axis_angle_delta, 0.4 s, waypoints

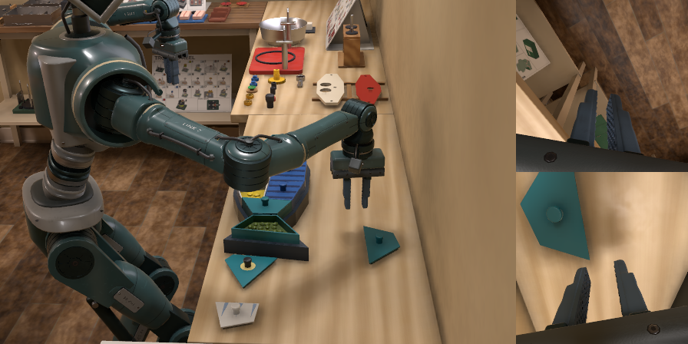R 512 -387 77, 0 0 -100, -94 34 0, 27. L 306 323 181, 0 1 -100, -36 93 0, 12. Base. Camera -176 -1565 847, 32 83 -45, 92 -38 -4

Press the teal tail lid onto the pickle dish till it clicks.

right position: 1.7 -7.5 -1.3; rotation: 0.00 -0.02 -1.00 11.8
left position: 0.0 0.0 0.0
base: 0.0 0.0 0.0
